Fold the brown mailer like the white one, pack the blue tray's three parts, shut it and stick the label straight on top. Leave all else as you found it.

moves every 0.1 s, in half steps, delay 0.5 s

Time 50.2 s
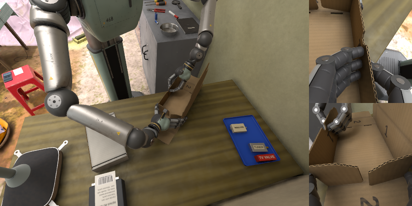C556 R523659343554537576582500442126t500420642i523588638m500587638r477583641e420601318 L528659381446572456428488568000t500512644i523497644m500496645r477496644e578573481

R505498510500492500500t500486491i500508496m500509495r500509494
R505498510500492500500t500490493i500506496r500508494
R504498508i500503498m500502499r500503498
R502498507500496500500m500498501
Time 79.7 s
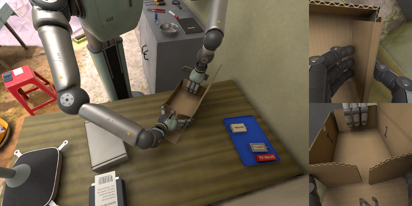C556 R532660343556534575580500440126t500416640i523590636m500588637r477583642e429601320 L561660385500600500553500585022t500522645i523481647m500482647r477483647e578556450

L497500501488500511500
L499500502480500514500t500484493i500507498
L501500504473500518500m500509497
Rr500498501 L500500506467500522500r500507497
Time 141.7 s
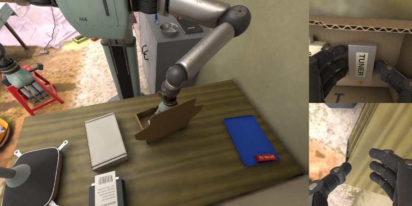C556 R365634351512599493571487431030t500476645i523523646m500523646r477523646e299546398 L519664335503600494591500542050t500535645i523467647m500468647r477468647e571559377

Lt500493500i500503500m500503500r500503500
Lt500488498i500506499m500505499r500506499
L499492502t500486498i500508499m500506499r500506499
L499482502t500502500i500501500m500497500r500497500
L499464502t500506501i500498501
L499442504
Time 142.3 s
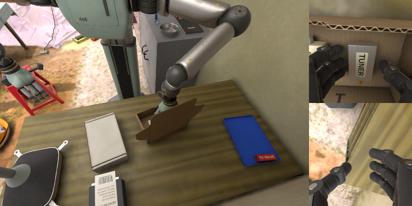C556 R365634351512599493571487431030t500476645i523523646m500523646r477523646e299546398 L519664335503600494591500542056t500540645i523462646m500466647r477466647e571560377

L509426510497496503500
L528418518495492509500
L549426530490486516500
L569444539483482519500
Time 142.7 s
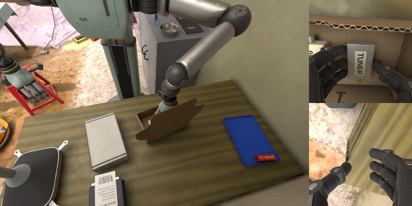C556 R365634351512599493571487431030t500476645i523523646m500523646r477523646e299546398 L519662335503600494591500542042t500529644i523468646m500470646r477470646e571559378

L580462545479478522500
L588478546477474524500
L594490546473472522500e490504698
L607498544473470516500e471486679
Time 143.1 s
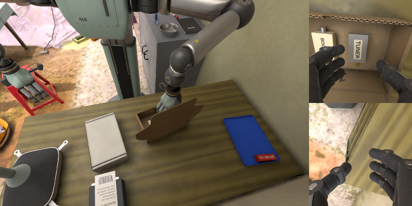C556 R365634351512599493571487431030t500476645i523523646m500523646r477523646e299546398 L521648337500600491590504544052t500536645i523466647m500466646r477466647e576555387

L616500537476468507500e463490635
L622506513480464502500e470506585
L622510486486464497500e487512530
L625510464488466498500e502510494
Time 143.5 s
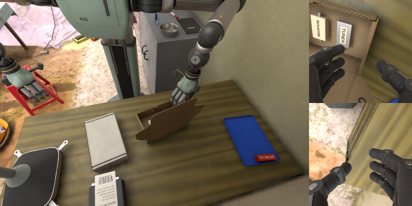C556 R365634351512599493571487431030t500476645i523523646m500523646r477523646e299546398 L538638345487596476579525556053t500536645i523466647m500466646r477466647e583559425

L620510453490468499500e509510474
L615510445492466499500e516512455
L610512435491466501500
L597520424493468502500
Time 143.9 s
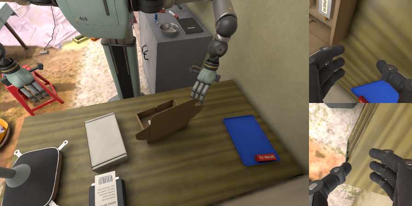C556 R365634351512599493571487431030t500476645i523523646m500523646r477523646e299546397 L562638352488589456562541567053t500536645i523466647m500466646r477466647e576558456

L588518408494468500500
L582522400500468494500
L578522398510470484500
L577522396515470476500
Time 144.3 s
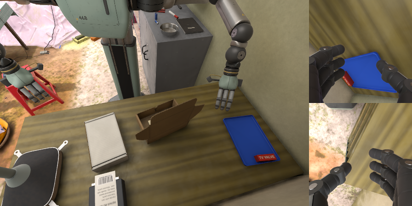C556 R365634351512599493571487431030t500476645i523523646m500523646r477523646e299545397 L590641342501585448544546577053t500536645i523466647m500466646r477466647e578560451

L575524395517470470500
L563518410516474472500
L545512431512482477500
L527506461505490485500
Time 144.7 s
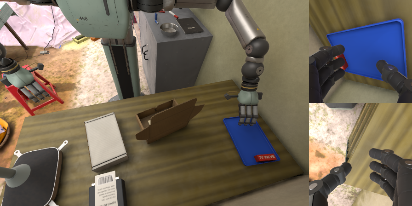C556 R365634351511599493571487431030t500476645i523523646m500523646r477523646e299546397 L611646323514584447525549584053t500536645i523466647m500466646r477466647e583560430

L507502486
L498498499501498498500
hold
hold
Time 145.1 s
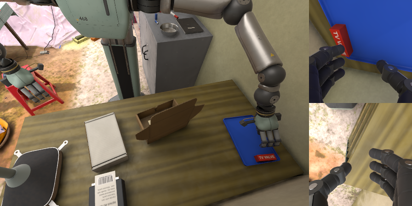C556 R365634351511599493571487431030t500476645i523523646m500523646r477523646e299546397 L628651302538584462514535593053t500536645i523466647m500466646r477466647e579559394

L503510492
L510520489
L510522489
L507520492
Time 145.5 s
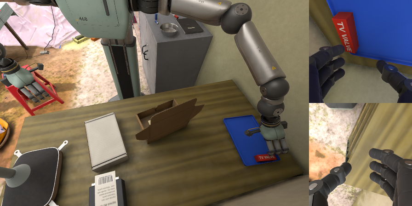C556 R365634351511599493571487431030t500476645i523523646m500523646r477523646e299546398 L632652297545583467512532594053t500536645i523466647m500466646r477466647e574560385

L503514497
L500508500
hold
L499502502
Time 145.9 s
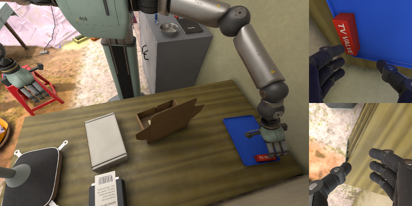C556 R365634351512599493571487431030t500476645i523523646m500523646r477523646e299546398 L633655295545583467512531594053t500536645i523466647m500466646r477466647e572562381

L499502502
hold
L499502504
L494502511
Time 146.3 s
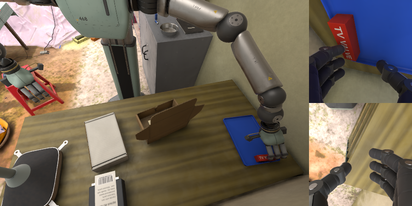C556 R365634351512599493571487431030t500476645i523523646m500523646r477523646e299546397 L635658294545583467512532594053t500536645i523465646m500466646r477466647e570565378

L491500520
L483500536
L474500550i500503500
L471500560i500504500
L471500560i500505500
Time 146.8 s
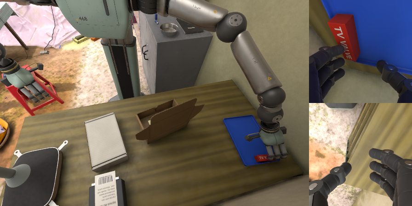C556 R365634351512599493571487431030t500476645i523523646m500523646r477523646e299546397 L635658294545582466512532594053t500536645i523465646m500466646r477466647e570565378

L471500560
L471500560i500506499
L470500561
L470500561
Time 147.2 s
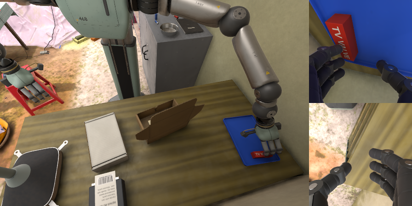C556 R365634351512599493571487431030t500476645i523523646m500523646r477523646e299546397 L631658301545582466511532594053t500536645i523462647m500466646r477466647e577561390

L470502561i500505500
L471500560e506502555
L474492550e505504553
L477482534505500504500e503504535
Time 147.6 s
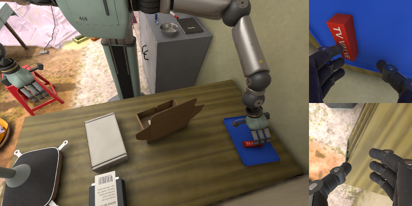C556 R365634351512599493571487431030t500476645i523523646m500523646r477523646e299546397 L625658312546582466511532594053t500536645i523464647m500466646r477466647e580560400

L476470508513498517500i500501500
L469466487524494534500i500498500
L463470472531492545500i500497500
L457474466535490551500i500497500
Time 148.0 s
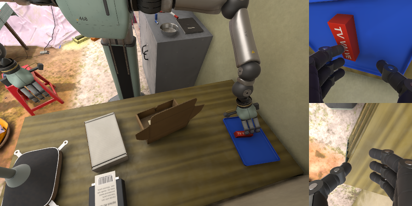C556 R365634351512599493571487431030t500476645i523523646m500523646r477523646e299546397 L619658324546582466511532594053t500536645i523465646m500466646r477466647e583559413

L459478471533490545500
L466482477525492536500
L479486488515496522500
L491492497506498508500
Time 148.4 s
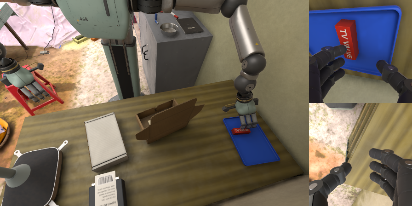C556 R365634351511599493571487431030t500476645i523523646m500523646r477523646e299546397 L614654327535590475506525597053t500536645i523468646m500466646r477466647e583559413

hold
hold
L518510498499500496500t500499500i500501500m500501500r500501500
L535524491501502492500t500496500i500504500m500504500r500504500
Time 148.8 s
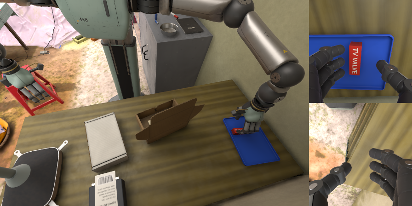C556 R365634351511599493571487431030t500476645i523523646m500523646r477523646e299546397 L605650321504600498495503600053t500536645i523466646m500466646r477466647e576557388

L537536490501502492500t500495500i500505500m500505500r500505500
L532542492499502491500t500495500i500505500m500505500r500505500e478518467
L520540498498500493500t500498500i500501500m500501500r500501500e486516480
L506534502499500496500t500494499i500503500m500503500r500503500e490516486
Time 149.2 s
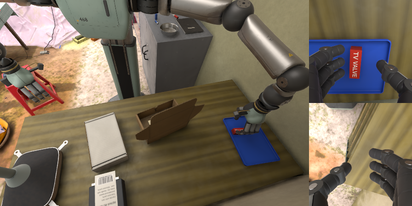C556 R365634351511599493571487431030t500476645i523523646m500523646r477523646e299546398 L604649320500600500494500600053t500536645i523466646m500466646r477466647e574557384

L499524502t500499500i500500501m500501500r500501500
L497512501t500495500i500503500m500503500r500503500
L499506504t500500501i500501500m500501500r500501500
Lm500499500r500499500
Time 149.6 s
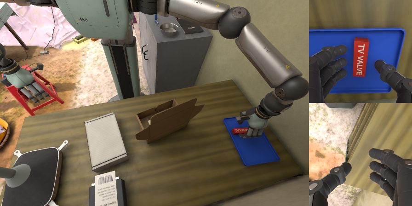C556 R365634351512599493571487431030t500476645i523523646m500523646r477523646e299546398 L612657318505600501496500600045t500532645i523470646m500470647r477470647e570561376

Lt500502500i500499500m500499500r500499500
hold
L497496501
hold
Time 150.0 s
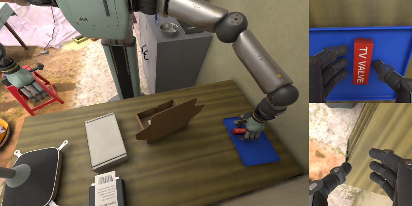C556 R365634351511599493571487431030t500476645i523523646m500523646r477523646e299546398 L613663318507600501496500600040t500529645i523471647m500472647r477472647e568563374

hold
L497496501
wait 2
L499496504
hold
Lt500497500i500504500m500503500r500503500
Lt500495500i500505500m500505500r500505500
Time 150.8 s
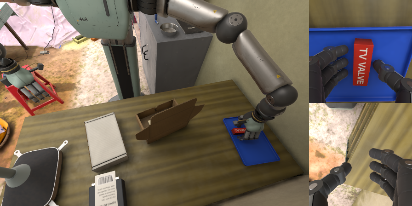C556 R365634351511599493571487431030t500476645i523523646m500523646r477523646e299546398 L613663318507600501496500600041t500530645i523472647m500472647r477472647e568563374

Li500505500r500505500
Lt500495500i500505500m500505500r500505500
Lt500495500i500505500m500505500r500505500
Lt500495500i500505500m500505500r500505500
Lt500495500i500505500m500505500r500505500
Lt500500501i500506500m500505500r500505500
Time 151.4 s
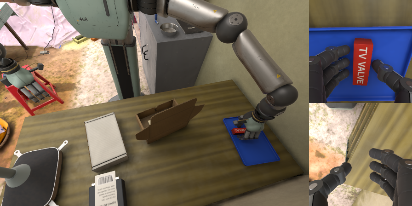C556 R365634351511599493571487431030t500476645i523523646m500523646r477523646e299546398 L613663318507600500496500600035t500527645i523475647m500475646r477475647e569563375

Lt500498500i500501500m500501500r500501500
Lt500493498i500502499m500502499r500502499
Lt500489496i500503498m500503498r500503498
Lt500488495i500505498m500504498r500505498
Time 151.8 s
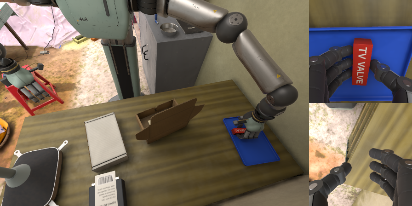C556 R365634351511599493571487431030t500476645i523523646m500523646r477523646e299546398 L613663318507600500496500600025t500523645i523480647m500480647r477480647e569563375

Lt500488496i500507498m500506498r500506498
hold
Lt500490497
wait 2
L497494501
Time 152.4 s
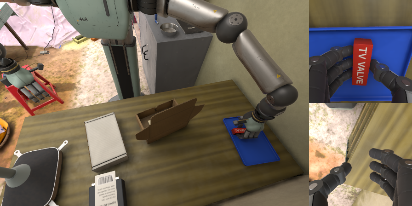C556 R365634351511599493571487431030t500476645i523523646m500523646r477523646e299546398 L613663318507600501496500600022t500521645i523481647m500481646r477481646e569563375

L497482503
L497464503
L488448515494504504500
L472438531485512512500
L456442552479518518500
L441456566471526524500
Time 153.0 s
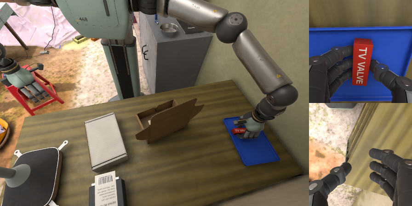C556 R365634351511599493571487431030t500476645i523523646m500523646r477523646e299546398 L613662318507600501496500600022t500521645i523482647m500481646r477481646e569563375

L430466573464530525500
L416468576465532522500
L400470579469536515500e497526654
L387472573478538507500e486526624
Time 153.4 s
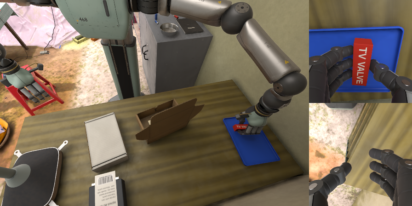C556 R365634351512599493571487431030t500476645i523523646m500523646r477523646e299546398 L609652321502600493501507600022t500521645i523482647m500481646r477481646e578557394

L378476563485538499500e485518590
L375478554491540497500e486508563
L375480547493540495500e489506545
L372480527495540496500e496504511
